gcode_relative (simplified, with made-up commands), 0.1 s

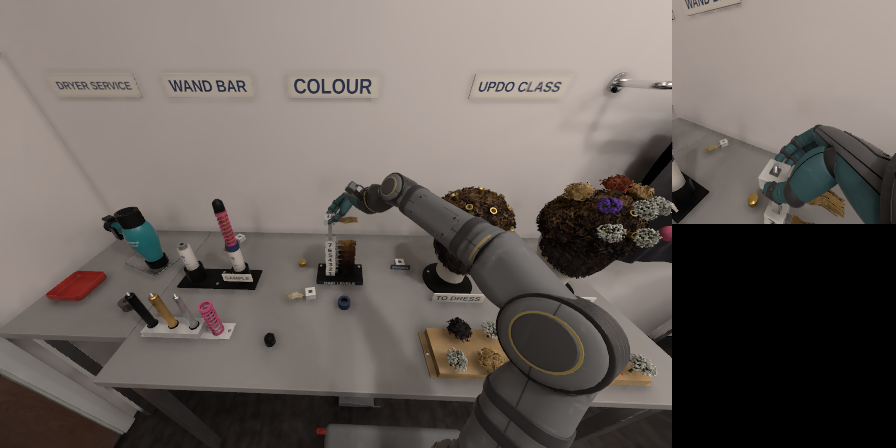R 546 192 238, -6 69 -72, 100 9 0, 25, tips 13 20 104, 18 57 106, 3 57 106. Base. Camera 28 161 577, 82 3 -58, 3 -100 0

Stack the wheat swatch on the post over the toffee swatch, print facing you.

G91 G1 X0.3 Y0.2 Z-12.8 A0.0 B0.0 C0.0 S10.3
